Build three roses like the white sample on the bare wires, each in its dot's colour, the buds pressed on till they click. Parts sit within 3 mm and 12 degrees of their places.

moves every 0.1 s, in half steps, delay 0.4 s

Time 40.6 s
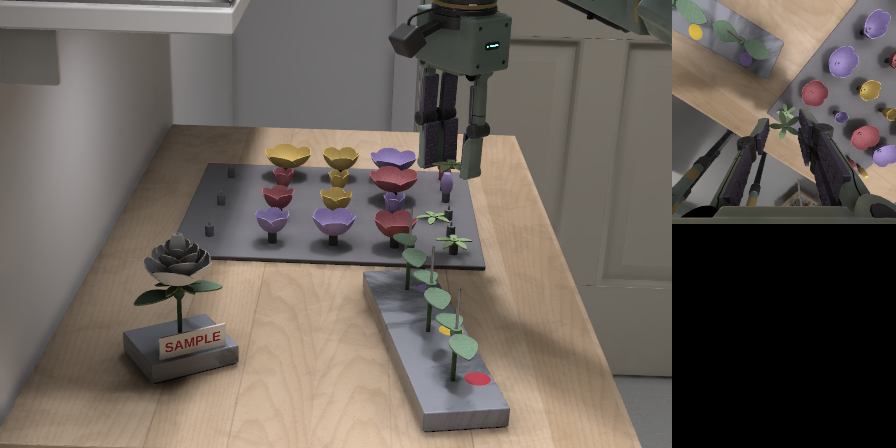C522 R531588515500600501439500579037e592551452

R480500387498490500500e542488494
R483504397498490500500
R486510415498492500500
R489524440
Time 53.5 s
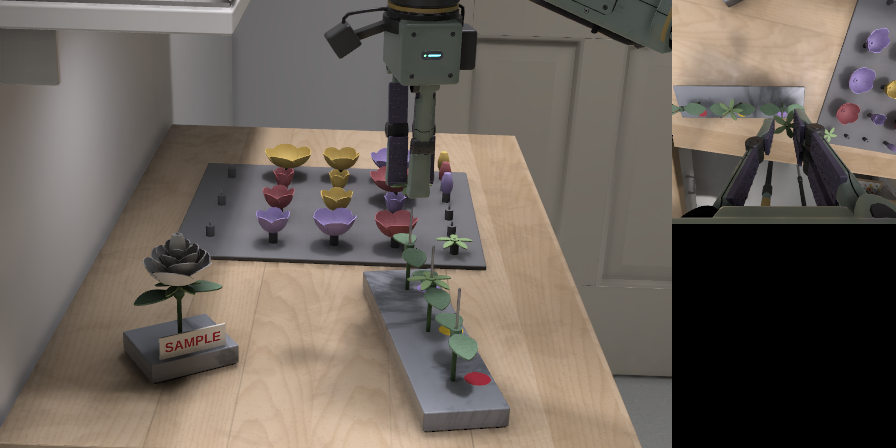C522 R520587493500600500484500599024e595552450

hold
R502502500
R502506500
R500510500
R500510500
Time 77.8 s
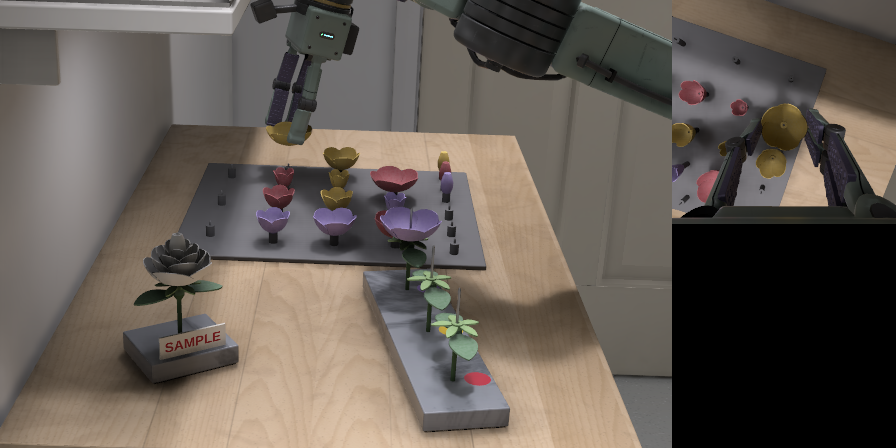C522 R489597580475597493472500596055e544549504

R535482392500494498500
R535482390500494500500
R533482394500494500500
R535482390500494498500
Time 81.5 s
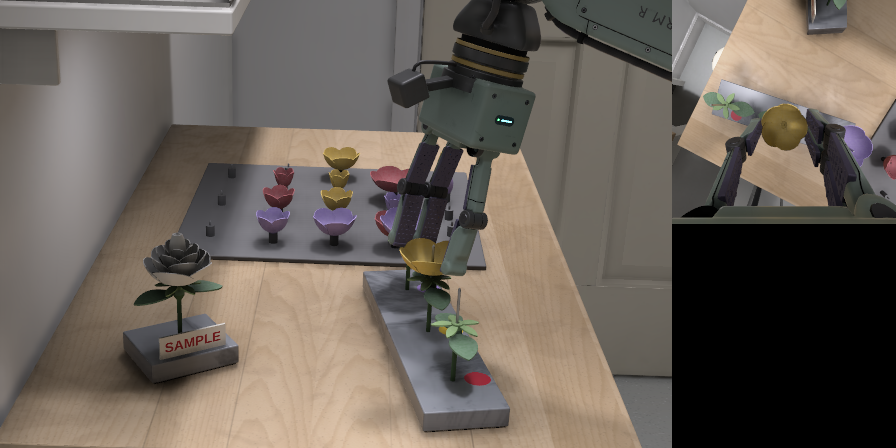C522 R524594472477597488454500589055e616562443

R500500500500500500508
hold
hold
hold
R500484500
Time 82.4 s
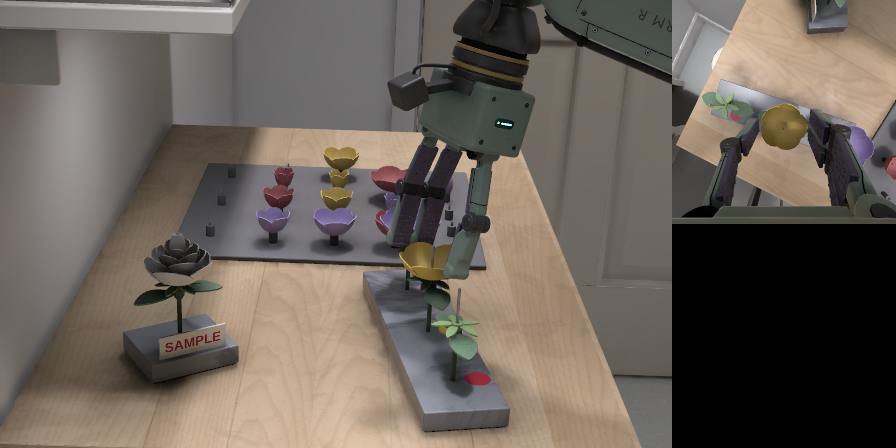C522 R524594472477597488454500589063e616562443

R495484606502506492500
R496500614504506490500
R496508614504508490500
R496512614504508492500
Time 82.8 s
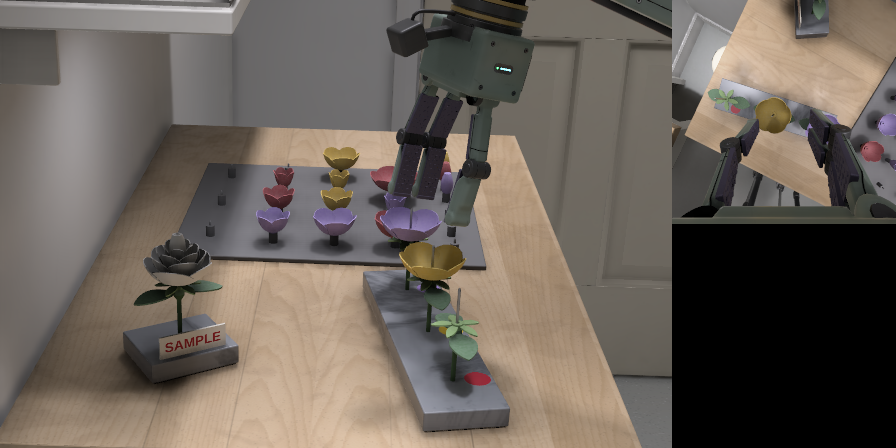C522 R523583482479597489456500590063e610554446

R496514616504508492500
R495518612506506490500e424488540
R495522610506506492500e424494542
R495526610506508492500
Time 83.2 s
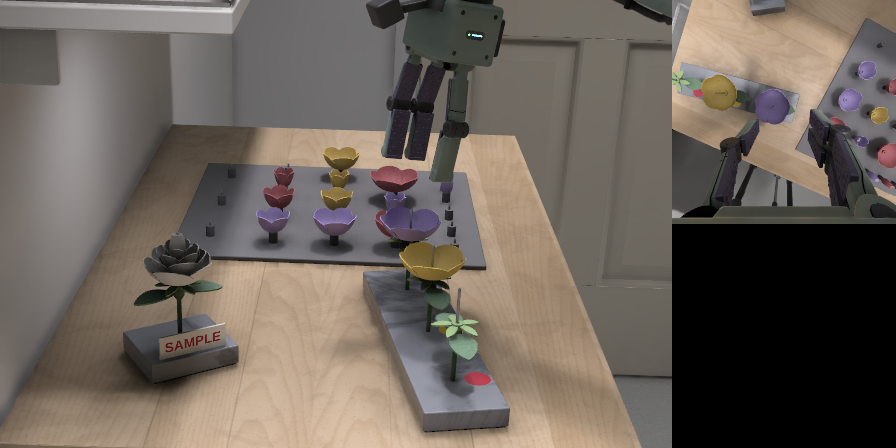C522 R522584506485599492461502592063e595547452

R495526610506508492500e416510548
R495530610506506492500e407528555
R495532612506506492500e413526560
R497532600504506494500e431512561
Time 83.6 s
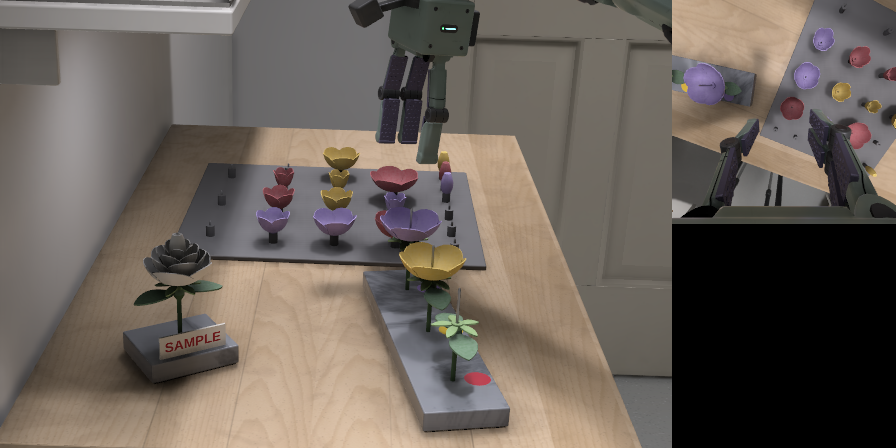C522 R521588530492600495466502594063e579545462

R498532586504506496500
R497538566504504496500
R498542538504502498500
R499536518
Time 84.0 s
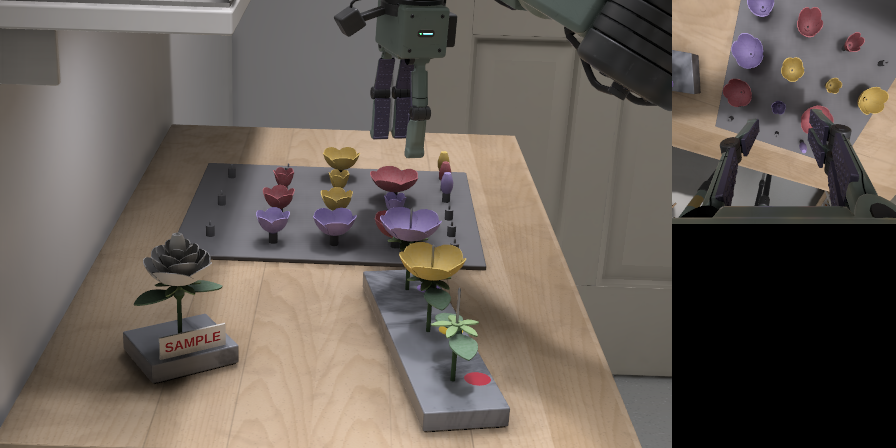C522 R520595553498600498470501595063e561549475

R500518506502502500500
hold
R500498500500500500500
hold
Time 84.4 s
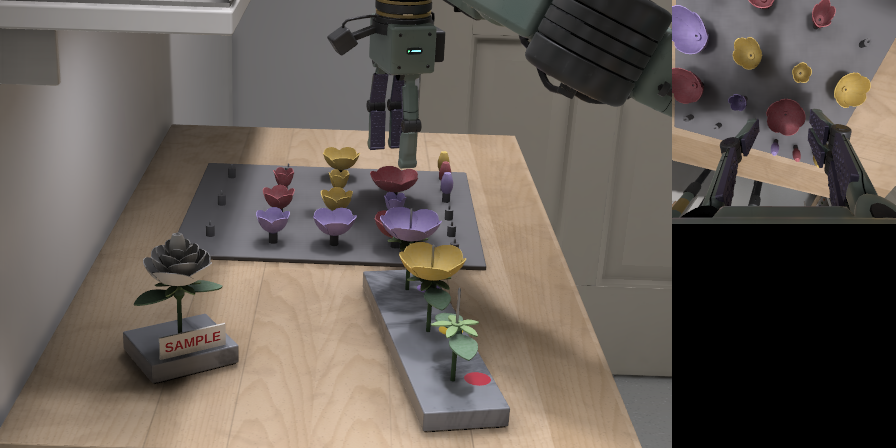C522 R520603563500600500472500596063e555551480

R500506498
R498516498
R498522498
R500522500
R500516500
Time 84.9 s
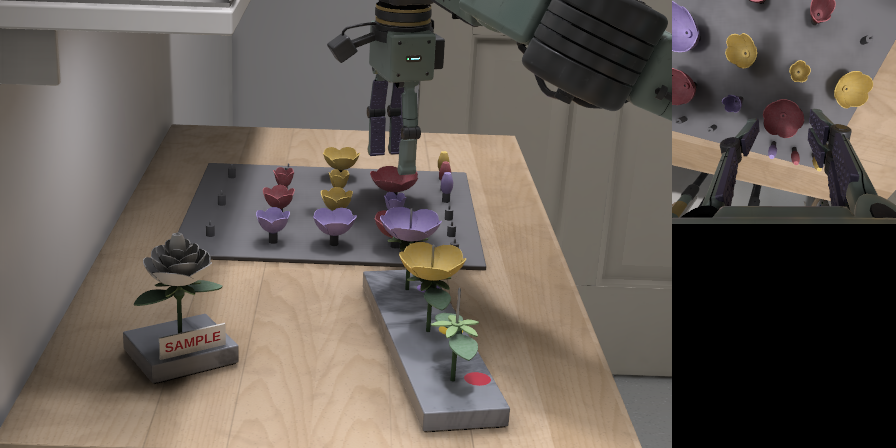C522 R520603563500600500472500596063e555552480

R500508500
hold
R500500500500500500491
hold
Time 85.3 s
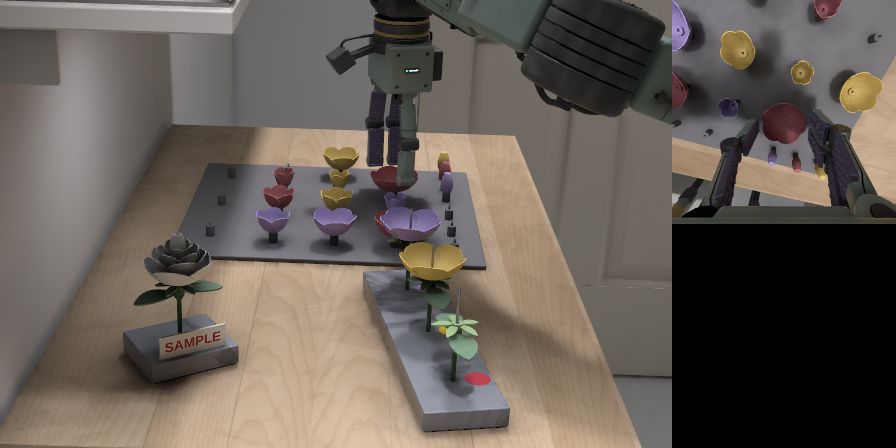C522 R520608563500600500472500596063e554554480

hold
hold
hold
hold
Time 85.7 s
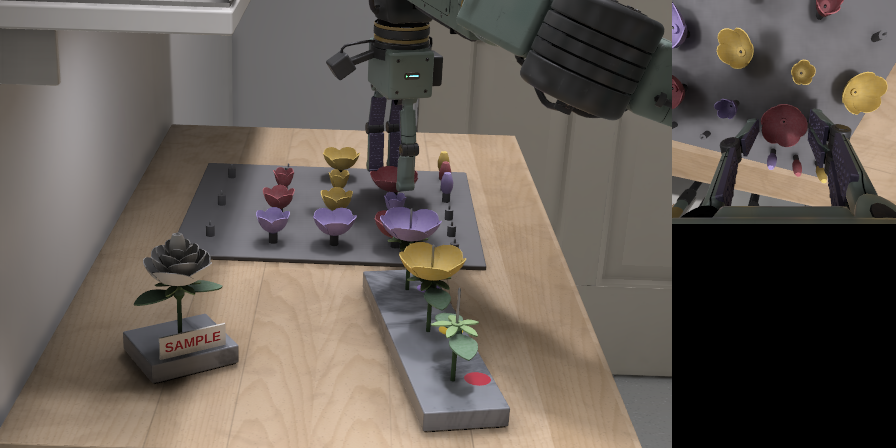C522 R520608563500600500472500596060e554554480

R500492500
R500482500
R500462500500500500497
R500442494500500500508
R501428470500498500500
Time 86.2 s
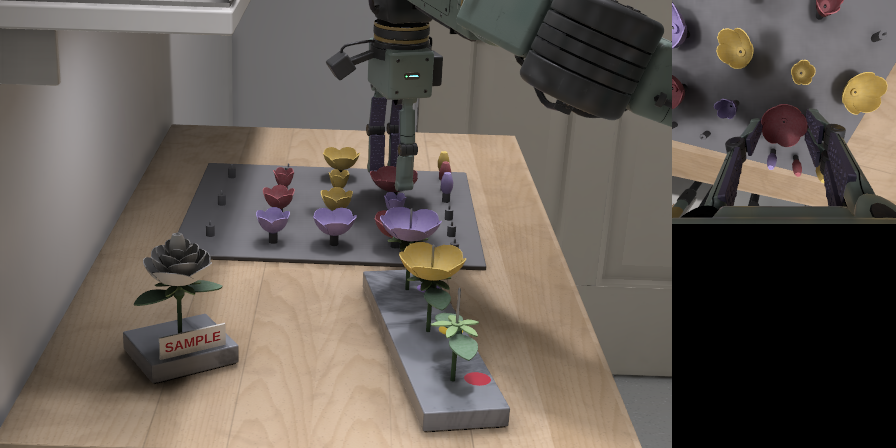C522 R520608563500600500472500596055e554553480

R503428442500496500500
R506444414500496500500
R505464398500496500500e555508437
R507476394500494498500
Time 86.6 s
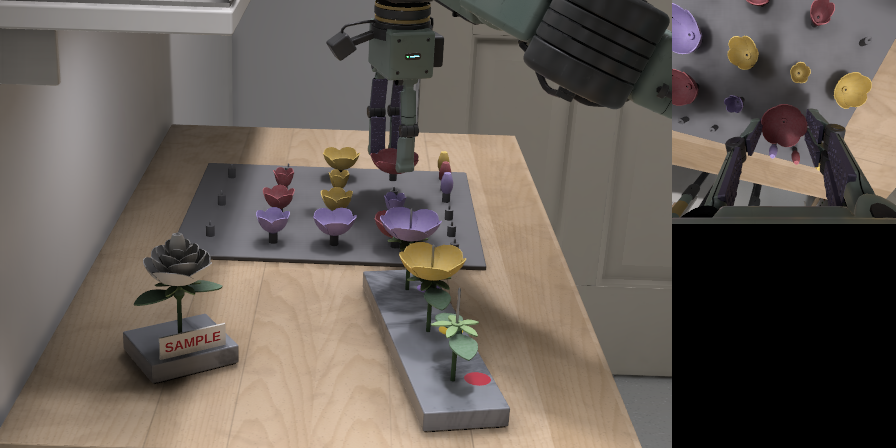C522 R520599562500600500472500596055e557549479

R507478392498494498500
R507478390498494498500
R505480392498496500500
R505482390498496500500
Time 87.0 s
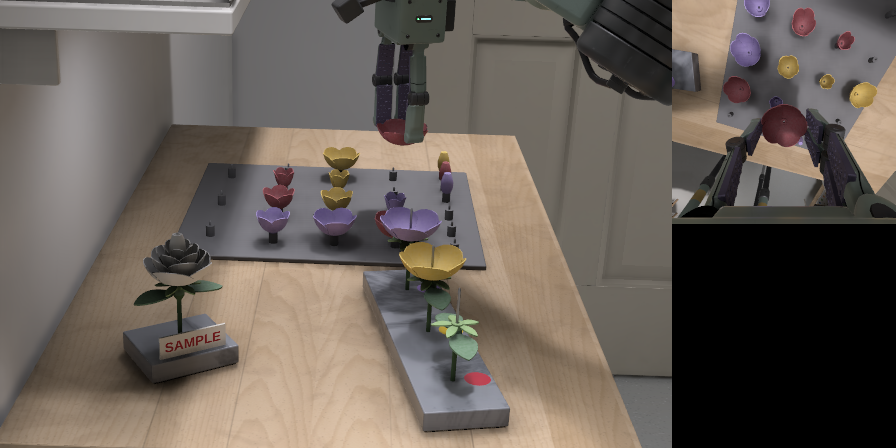C522 R521588544499600501469499595055e569549467

R507484388498494500500e568502463
R507488390500494500500e573490470
R507490390500494500500
R507494388498494500500
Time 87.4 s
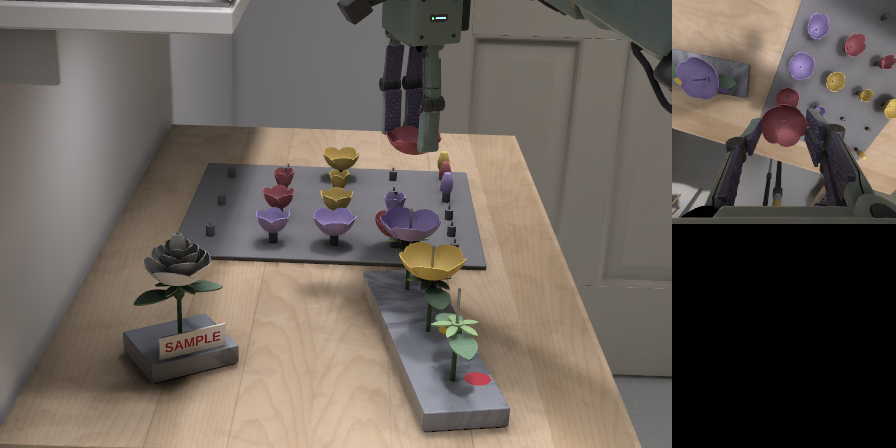C522 R522583520500600500466500594055e583551456

R507498390498496500500e559492485
R505498390498494498500e558484491
R507498388498494500500
R507500388498494500500
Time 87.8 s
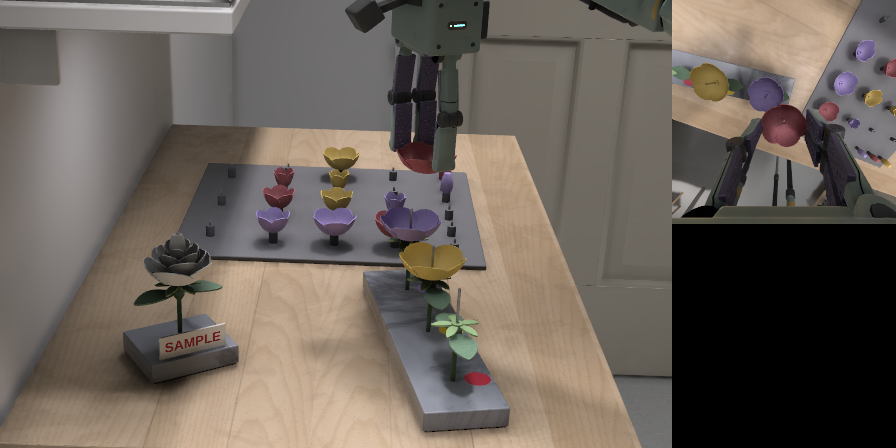C522 R524581497500600501461499592055e597552450

R507502390500494500500
R505504400e524504495
R504510412498496500500e524488501
R503520442e520490501
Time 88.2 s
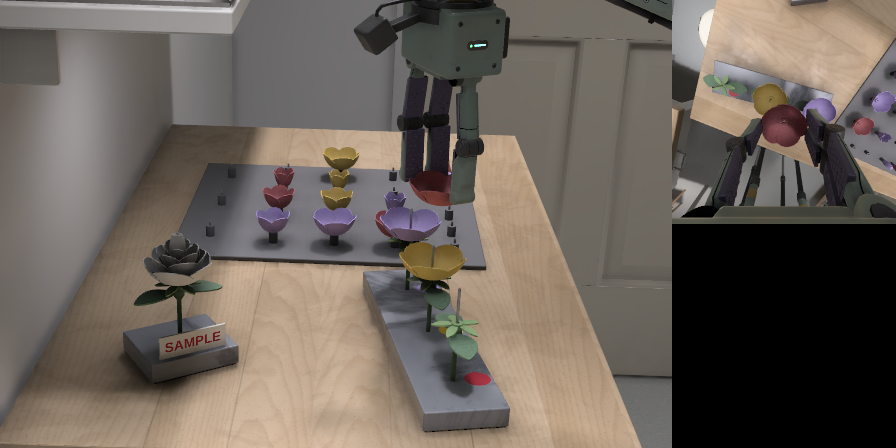C522 R525580473500600500458500591055e607551448

R502528466
R499522486
hold
hold
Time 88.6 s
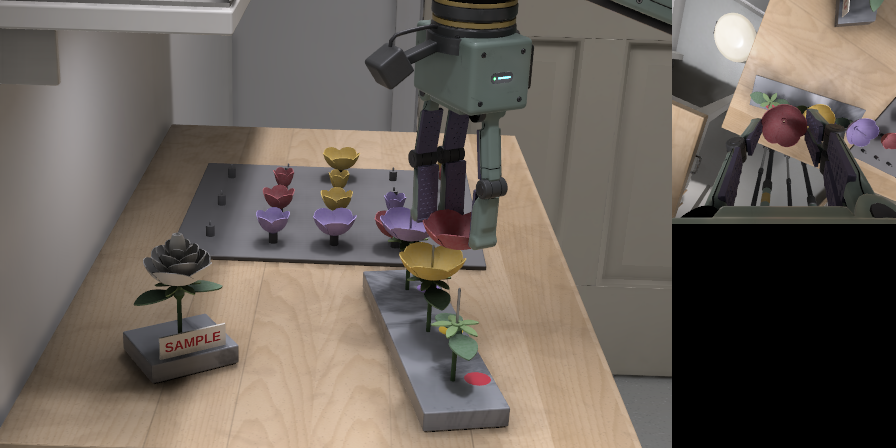C522 R526582453500600501455500589055e612551447

hold
R500504500
R500508502
R500510502
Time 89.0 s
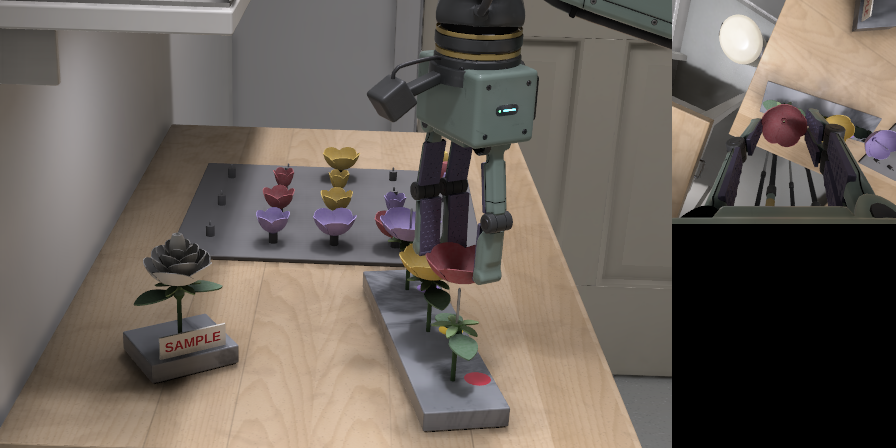C522 R527585450500600500455500589055e612552446

R500510500
R500510500
R500510500
R500516500
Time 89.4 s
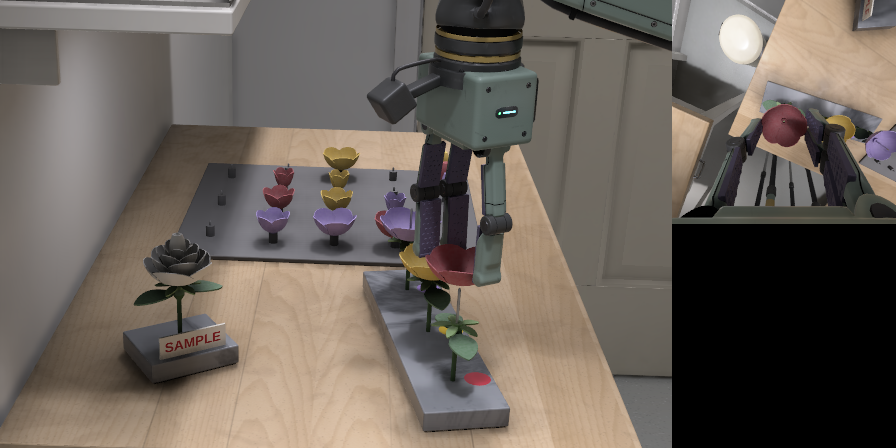C522 R527586450500600500455500589055e612553446

R500522500
R500526500
R500526500
R500518500
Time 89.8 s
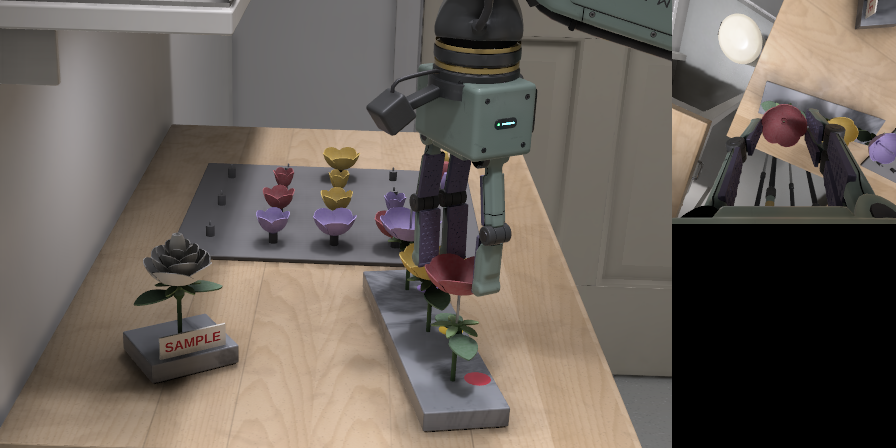C522 R527589450500600500455500589055e613554446

R500508500
hold
hold
R500500500500498500510
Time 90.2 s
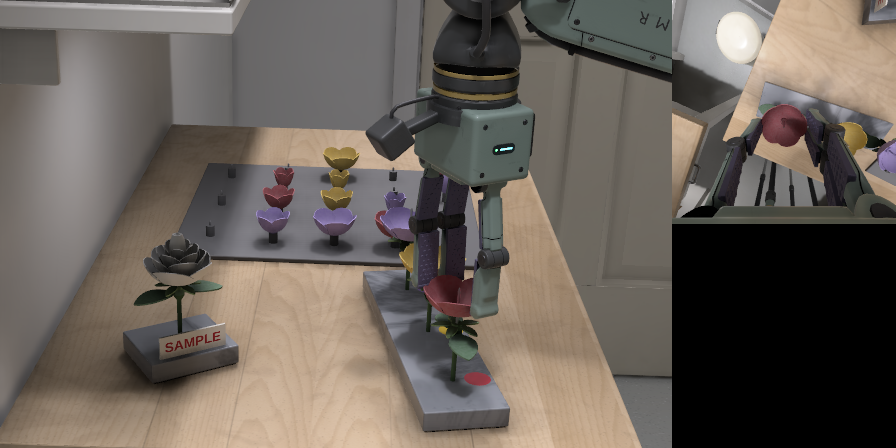C522 R527594450500600500455500589055e613556445

R500500500500498500508
R500500500500500500500
hold
hold
hold
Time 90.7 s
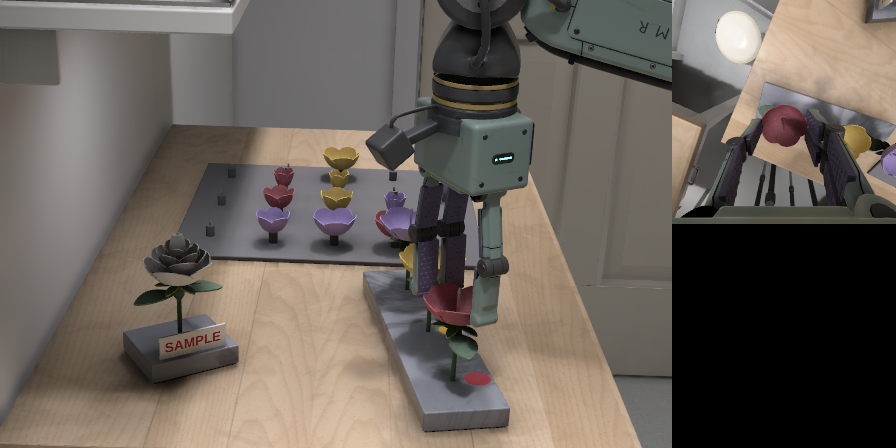C522 R527594450500600500454500589055e614556445

hold
hold
R500496500
R500474502
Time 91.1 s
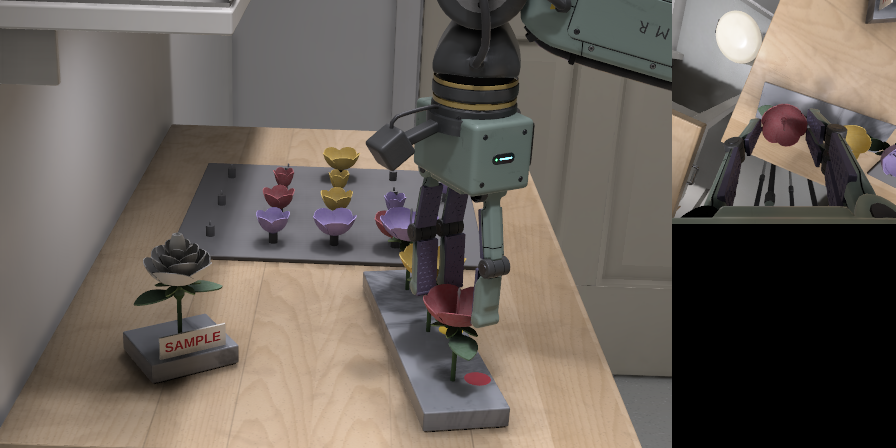C522 R527594450500600500454500589063e614556445

R498452508
R490448535500502500500
R479460563500504500490
R472478587500506500500
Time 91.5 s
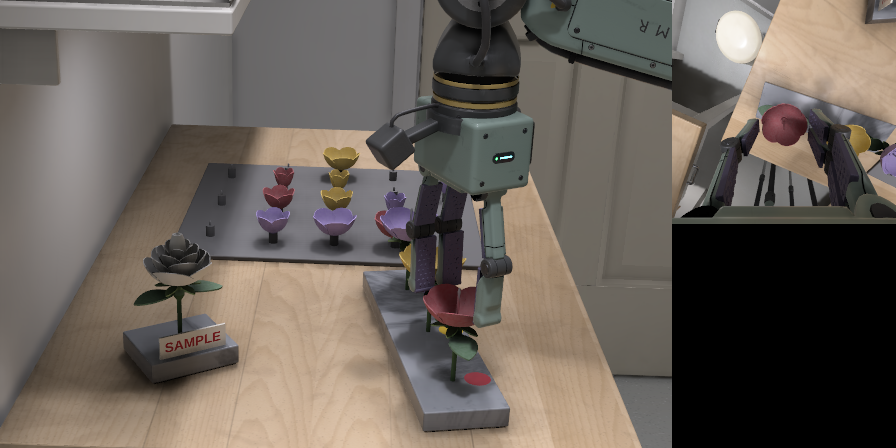C522 R527592450500600500454500589063e613555445

R471492598500508500500
R469498602500508500500
R467500600500508500500
R467502604500508500500
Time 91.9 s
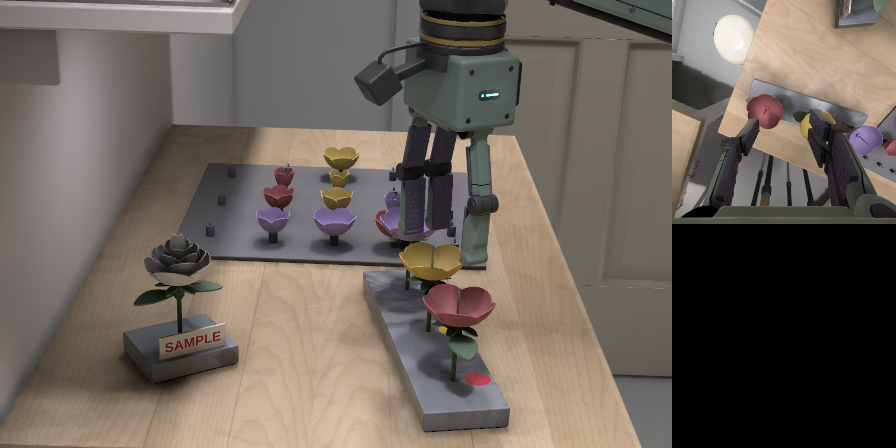C522 R523584462500600500457500590060e608550448

R469504600502506500500
R469506602502506500500
R469510600500506500500
R469518598500508500500
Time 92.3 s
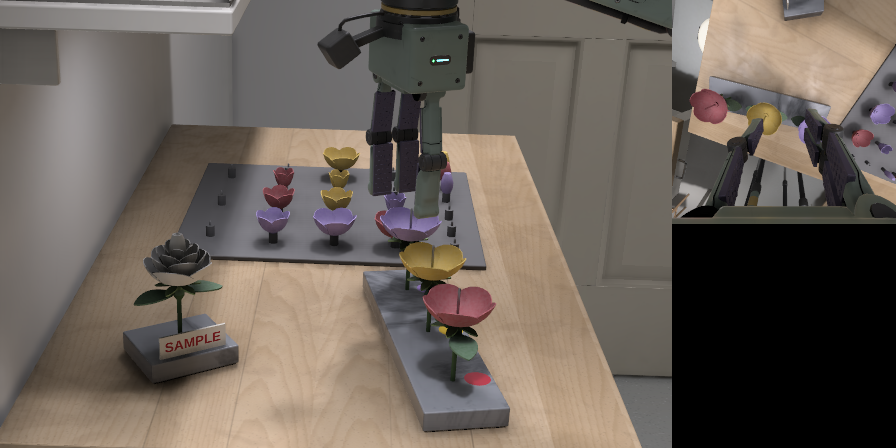C522 R516584483500600499462501593053e597547452

R469526598502508502500
R470536594502506502500
R474544585502506500500
R479550569500506500500
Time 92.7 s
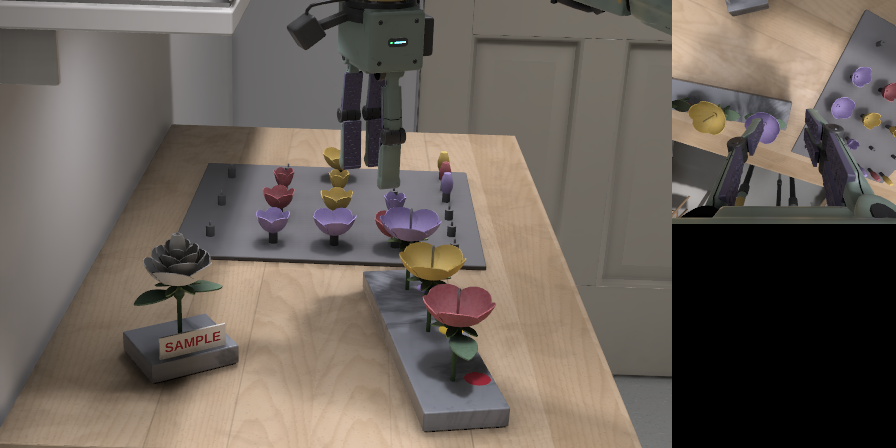C522 R509586505501600499467501594053e584544459

R485552553
R490546533502502502500
R495540516
R498526506
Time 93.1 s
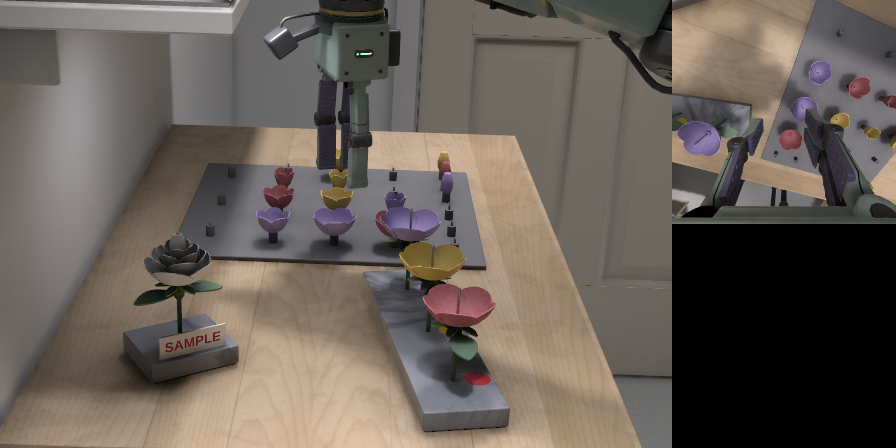C522 R504595523501600499471501596053e572546466

hold
hold
hold
R498508500
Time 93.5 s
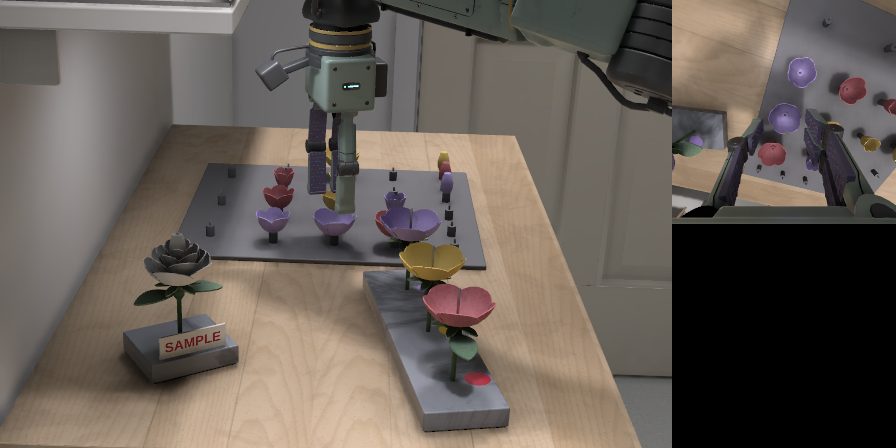C522 R502603528500600500472500596053e569550467

R498516500
R498520500
R498516500
R500510500
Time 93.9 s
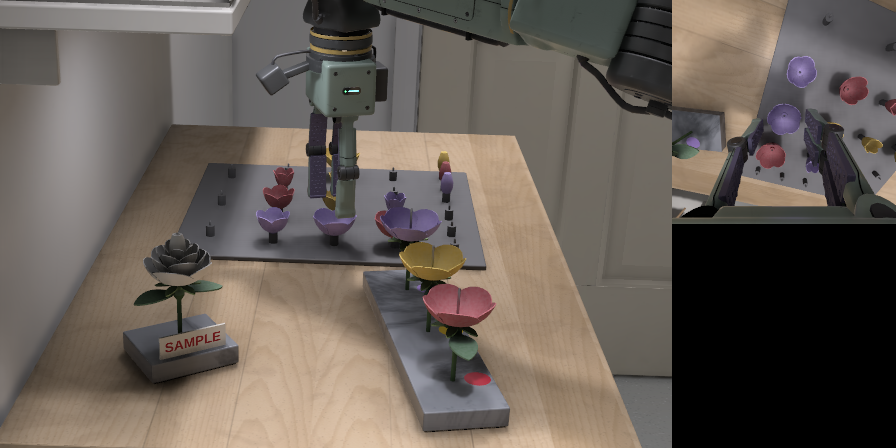C522 R502604528500600500472500596053e569550467

hold
hold
R500500500500500500491
hold
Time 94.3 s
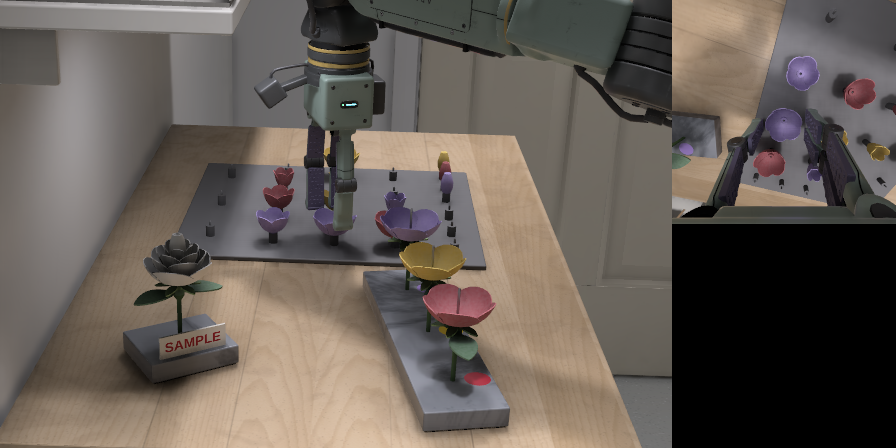C522 R502607528500600500472500596053e568551466

hold
hold
R500500500500500500497
hold
hold
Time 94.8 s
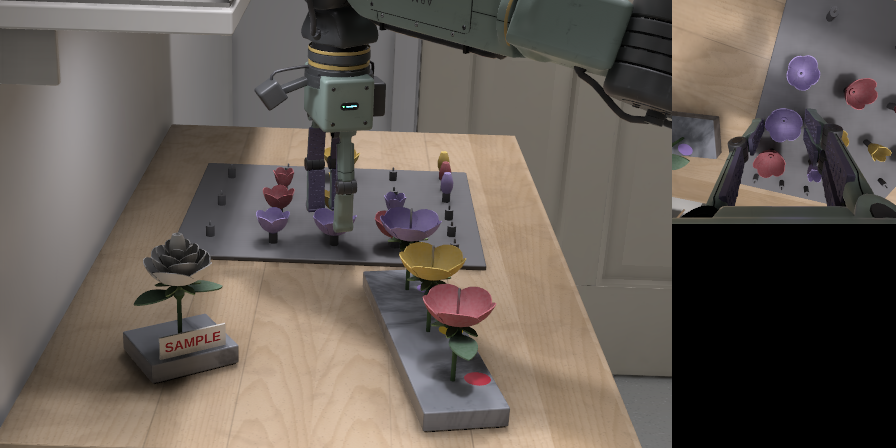C522 R502607528500600500472500596046e568551466

R500492500
R500482500
R500462500
R502444496
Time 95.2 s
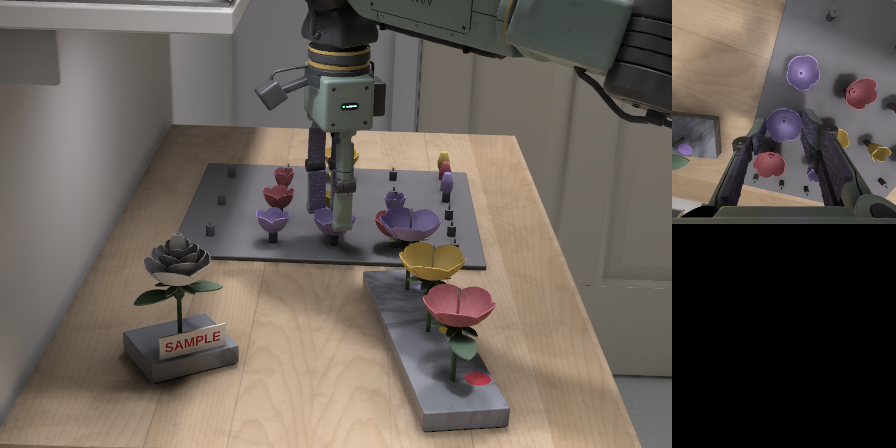C522 R502607528500600500472500596044e568551466

R509424480500498500500
R520416459500494500500
R531422436500490500500e551474478
R540440420500486500500e562484467
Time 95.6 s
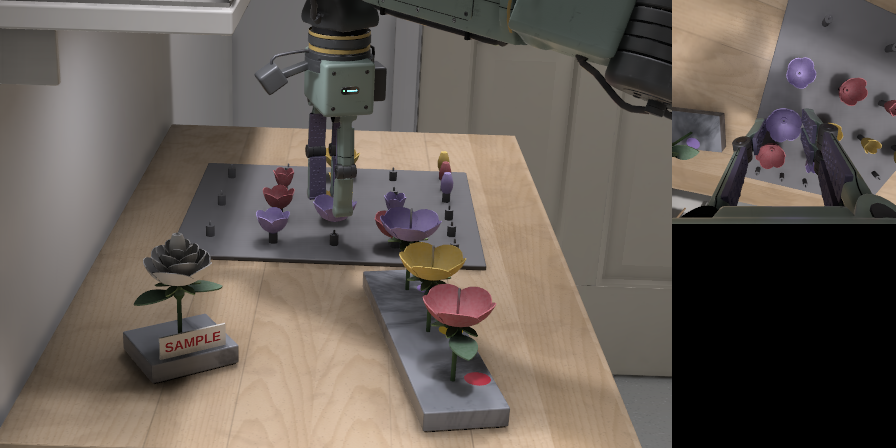C522 R502600528500600500472500596044e569548467

R546458410500484498500e570492461
R548468408500484498500
R544484414500486498500
R538502426498488500500
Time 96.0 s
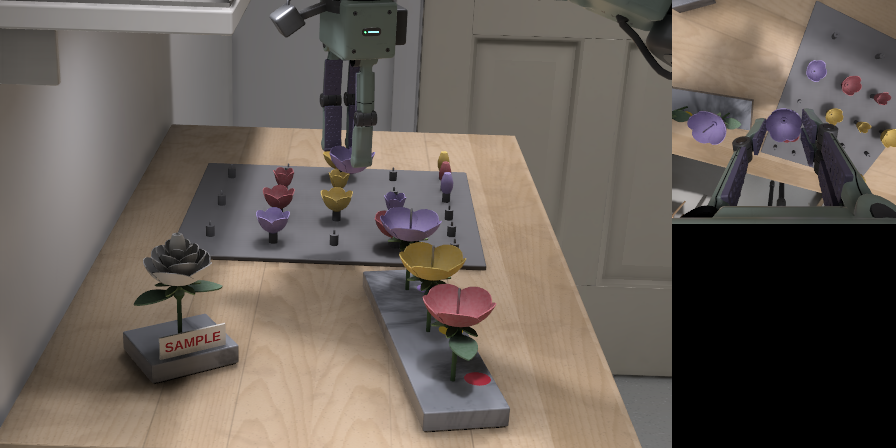C522 R508584516499600500466499594044e579543463

R525520447498492498500
R516528467
R505522488500498498500
hold
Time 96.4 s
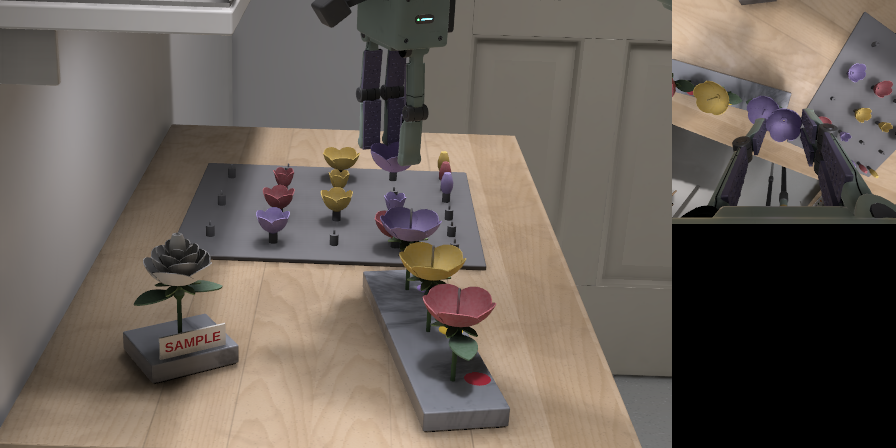C522 R517580498499600500456499590044e594543455

hold
R500500500
hold
R500504500
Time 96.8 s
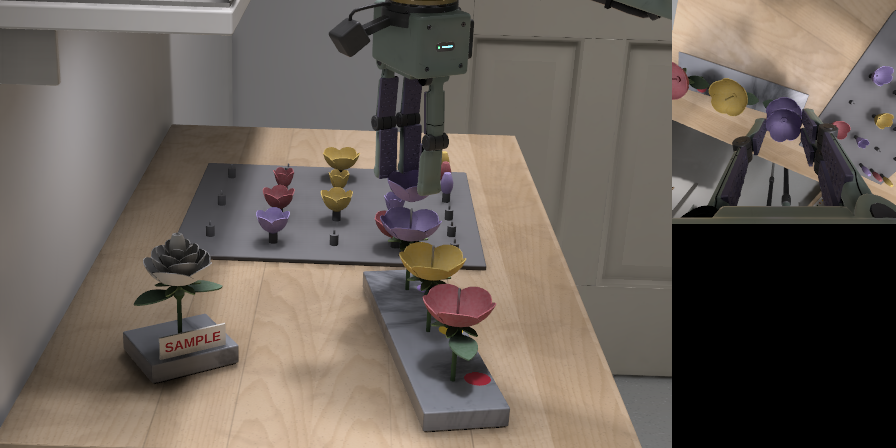C522 R519584493500600500454500589044e597545453

R500508500
R500510500
R500510500
R500508500
R500510500
R500514500
